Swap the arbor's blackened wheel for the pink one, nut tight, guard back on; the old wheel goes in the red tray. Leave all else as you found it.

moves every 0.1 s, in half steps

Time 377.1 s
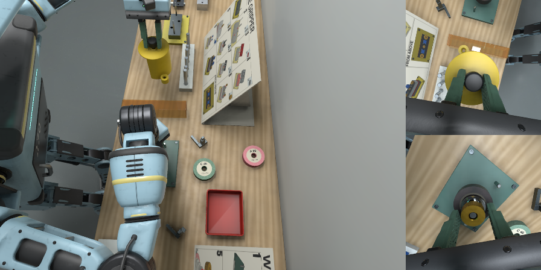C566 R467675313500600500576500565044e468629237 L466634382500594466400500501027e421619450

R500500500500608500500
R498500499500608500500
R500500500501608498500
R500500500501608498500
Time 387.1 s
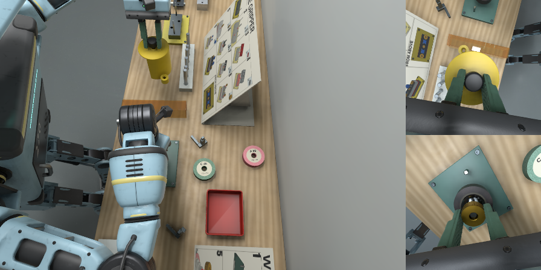C566 R467674313500600500596500471034e468629236 L466634382500594466400500501027e421620450

R500500500500392500500
R500500500499392502500
R500500500499392502500
R500500500499392502500e501494498
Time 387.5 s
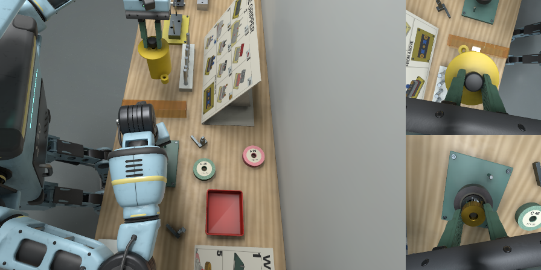C566 R467674313501600500586499551034e468630237 L466634382500594466400500501027e421620450

R501500498499392502500
R501500498499392502500
R500500500499392502500
R500500500499390502500
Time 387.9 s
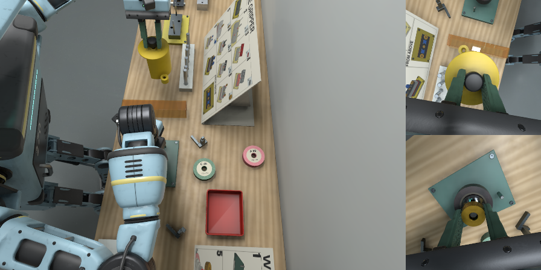C566 R467674313501600501521499598034e468629236 L466634382500594466400500501027e421620450

R500500500499390502500
R500500500497392501500e501492503
R500500500497392501500
R500500500497390501500
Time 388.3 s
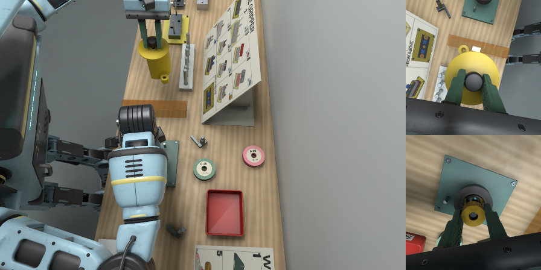C566 R467674313500600501442500581034e468629236 L466634382500594466400500501027e421619450

R500500500497390501500
R500500500500392500500
R500500500500398500500
R500500500500434500500
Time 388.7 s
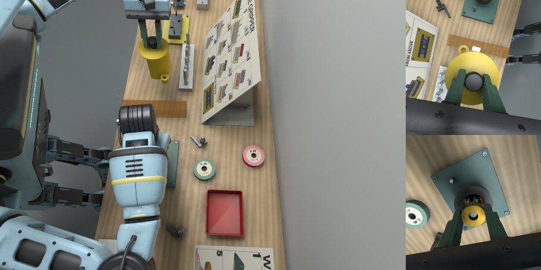C566 R467674313500600500402500518034e468629236 L466634382500594466400500501027e421620450

R500500500500474500500
hold
hold
R500500500500548500510e500492500
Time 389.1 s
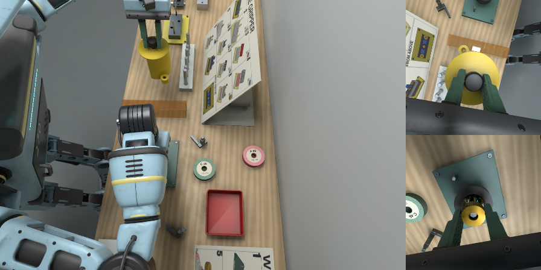C566 R467674313500600500402500518034e468629236 L466634382500594466400500501027e421620450

R500500500500594500500
R500500500500608500500
R500500500500606500500
R500500500500608500500
